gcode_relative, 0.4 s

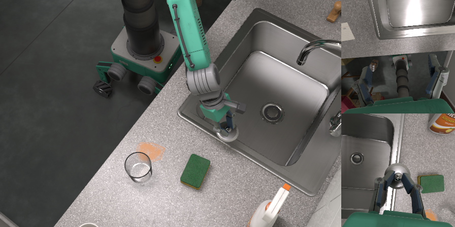R 629 -500 278, 43 -9 -90, -21 -98 0, 19. L 471 -55 372, 0 0 -100, 0 -100 0, 116. Camera 736 -965 1403, -23 35 -91, 89 46 -5

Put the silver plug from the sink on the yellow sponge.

T1 G91 G1 X-28.1 Y-87.7 Z-1.6 A0.1 B0.1 C-9.5 S1.2
